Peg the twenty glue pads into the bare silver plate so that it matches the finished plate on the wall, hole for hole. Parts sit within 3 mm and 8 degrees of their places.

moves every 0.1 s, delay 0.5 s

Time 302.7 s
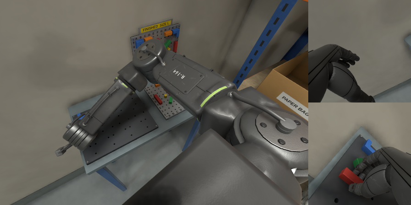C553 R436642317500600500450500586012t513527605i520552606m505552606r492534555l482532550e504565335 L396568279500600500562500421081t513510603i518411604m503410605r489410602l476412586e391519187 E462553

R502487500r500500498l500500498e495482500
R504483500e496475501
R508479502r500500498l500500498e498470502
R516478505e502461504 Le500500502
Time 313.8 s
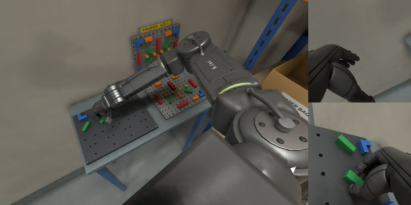C553 R446643337500600500403500526013t513526605i520551606m505552606r491534555l482533550e535564345 L396568279500600500562500421081t513510603i518411604m503410605r489410602l476412586e391519187 E462553

R501491499r500500498
R502486499r500500498l500500498
R504482501r500500498l500500498
R508479503
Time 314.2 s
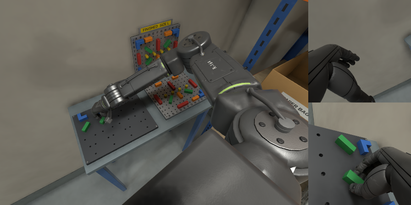C553 R446643337500600500403500526010t513528604i520551606m505551605r491534554l482533548e535564345 L396568279500600500562500421081t513510603i518411604m503410605r489410602l476412586e390519187 E462553

R514478508i498490496m499493497r500500498l500501498
R523478513e524479503
R534481520
R544485526r500501498l500501499
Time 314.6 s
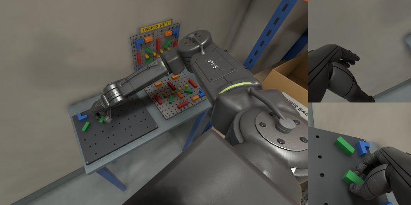C553 R446641337500600501403500526010t513528604i520550606m505550605r491534552l482534547e535563345 L396568279500600500562500421081t513510603i518411604m503410605r489410602l476412586e391519187 E462553

R551490529
R555495531
R556498532e546488492
R555499532e546492489
